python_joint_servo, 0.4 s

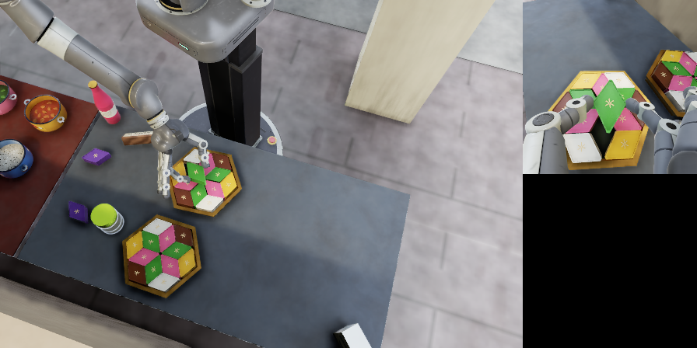R joints 38 79 32 138 -29 -26 21, 341 225 912, 13 71 -69, 99 -17 1, 51, tips 0 -39 176, 30 116 164, 0 36 178, -30 116 164. Torso joints 972. Camera 628 681 2034, -33 -23 -92, -60 80 2
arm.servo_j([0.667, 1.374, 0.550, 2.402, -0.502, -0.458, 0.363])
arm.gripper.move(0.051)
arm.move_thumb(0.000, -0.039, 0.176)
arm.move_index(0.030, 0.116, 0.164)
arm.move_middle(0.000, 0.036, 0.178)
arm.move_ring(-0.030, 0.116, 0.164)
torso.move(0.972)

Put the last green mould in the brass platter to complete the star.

arm.servo_j([0.795, 1.427, 0.502, 2.354, -0.717, -0.300, 0.308])
arm.gripper.move(0.036)
arm.move_thumb(0.000, -0.036, 0.176)
arm.move_index(0.030, 0.116, 0.163)
arm.move_middle(0.000, 0.032, 0.177)
arm.move_ring(-0.030, 0.120, 0.161)
